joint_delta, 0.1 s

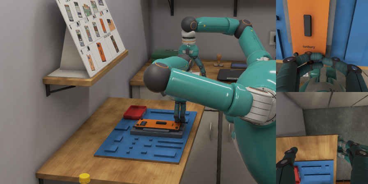R joints -19 116 67 115 -62 97 45, 377 -335 1030, 1 -1 -100, -100 0 -1, 126, tips 0 -75 146, 12 74 147, -12 74 147. L joints 128 47 -79 122 -74 86 12, 352 22 940, 1 5 -100, 1 -100 -5, 0, tips 0 9 128, 12 -8 129, -12 -4 128. Torso joints 394. Base. Camera 89 1681 1602, 24 -92 -30, -97 -25 -2

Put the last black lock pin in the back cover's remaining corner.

R500501500499500500500500t500500500i500500500m500500500 L495503496502496499499500t500495498i500504499m500500500 B500500500
